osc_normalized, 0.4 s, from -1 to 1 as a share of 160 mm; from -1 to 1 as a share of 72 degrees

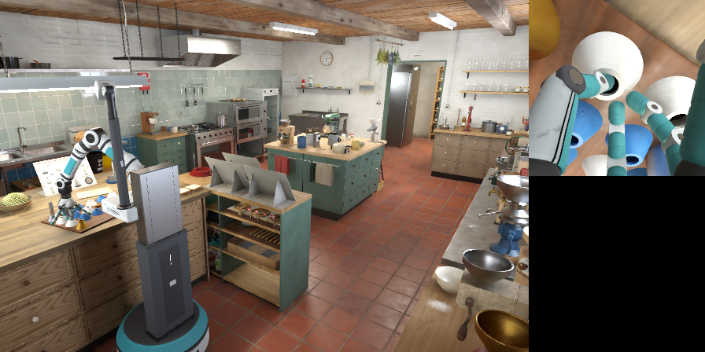R 525 266 50, 0 0 -100, 98 -17 0, 20, tips 0 -18 147, 111 -36 131, 10 15 146, -11 15 147, -111 -36 131. Base. Camera -1758 1084 975, 59 -75 -30, -78 -62 0

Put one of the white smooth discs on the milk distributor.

[0.000, 0.000, 0.000, 0.000, 0.000, 0.000, 0.92, 0.000, 0.044, -0.001, 0.000, 0.000, 0.000, -0.027, -0.034, 0.002, 0.027, -0.041, 0.004, 0.000, 0.000, 0.000, 0.000, 0.000, 0.000]
